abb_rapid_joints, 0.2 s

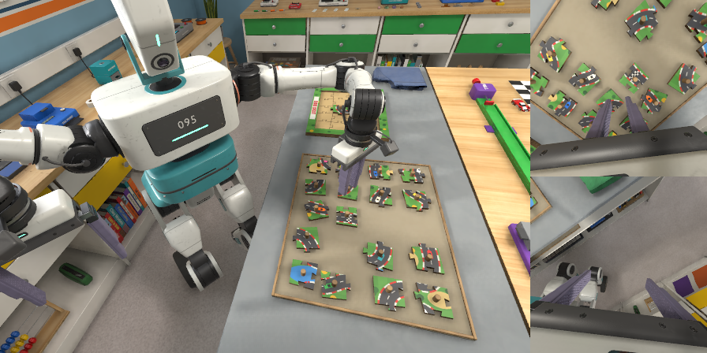R joints -7 126 28 116 130 -89 37, 341 -319 195, 0 0 -100, 0 -100 0, 128. L joints 85 60 -71 107 -88 105 50, 433 300 64, -1 0 -100, 4 -100 0, 32. Torso joints 194. Base. Camera 726 -144 628, -60 36 -71, 58 81 -8
T_ROB_R: MoveAbsJ [-7.1,126.4,27.8,115.6,130.1,-89.0,36.6], vmax, fine, tool0;
T_ROB_R: g_MoveTo 128.0;
T_ROB_L: MoveAbsJ [84.6,59.7,-71.1,107.3,-88.3,104.6,49.6], vmax, fine, tool0;
T_ROB_L: g_MoveTo 32.5;
Set_torso [194.0];
Set_base [0.0,0.0,0.0];

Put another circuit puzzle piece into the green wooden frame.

T_ROB_L: MoveAbsJ [84.8,52.2,-72.0,101.1,-90.6,104.0,57.8], vmax, fine, tool0;
Set_base [-0.1,0.0,0.0];
